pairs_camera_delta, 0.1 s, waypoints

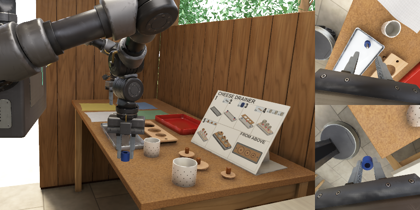R -100 154 896, -6 98 20, 100 5 4, 27. L -235 -15 1600, -6 98 20, 74 -9 67, 44. Base. Camera 458, 6 -98 -19

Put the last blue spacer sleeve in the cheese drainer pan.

R: position x=+0 y=+1 z=-1 rotation rx=-0.1 ry=+0.5 rz=+0.1 grip=-6 | L: position x=+0 y=+0 z=+0 rotation rx=+0.0 ry=-0.6 rz=-0.2
